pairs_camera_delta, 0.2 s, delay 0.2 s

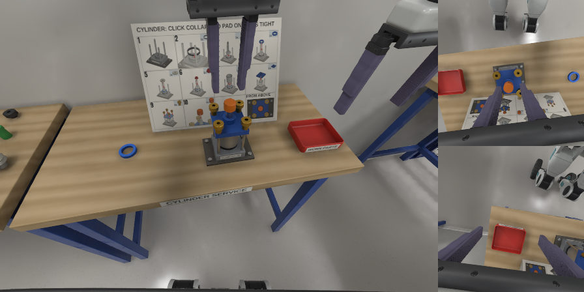R 316 -90 370, 0 64 77, -98 15 -13, 128. L 19 -125 358, 0 64 77, -98 16 -13, 42. Base. Head 0 50. Camera 424, 0 -64 -77

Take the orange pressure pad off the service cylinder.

R: position x=+0 y=+0 z=+0 | L: position x=+5 y=+9 z=+28 rotation rx=+0.2 ry=+0.7 rz=+0.9 | base forward=+0 left=+0 turn_left=+0.0
